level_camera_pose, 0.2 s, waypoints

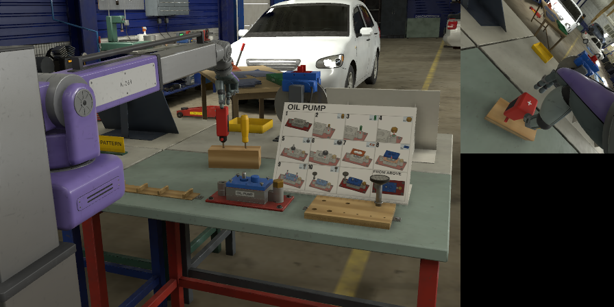R -33 324 1877, 0 100 0, 19 0 98, 58, tips 15 11 122, 24 84 123, 7 84 123, -9 31 79, -18 32 71. Base. Camera 563, -1 27 96, 100 3 0
R492581719500600500519500598058t500500500i500500500m500500500r500500500l500500500 B500500500

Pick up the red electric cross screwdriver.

R491585718500600500518500598052t500504500i500496500m500496500r500499499l501500501
